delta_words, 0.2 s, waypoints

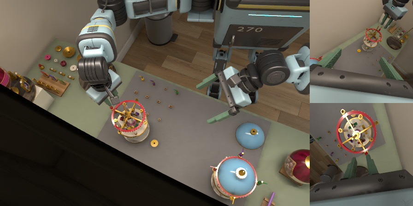R -231 781 375, 0 100 0, -66 0 -75, 28. L 94 685 304, -75 64 -16, -20 0 98, 110. Base. Camera 1051, -9 91 41, 100 9 0

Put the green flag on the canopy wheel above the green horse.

R right 45 up 26 away 27 tipnear 1 ccw 4 tipright 2 L away 1 B500500500
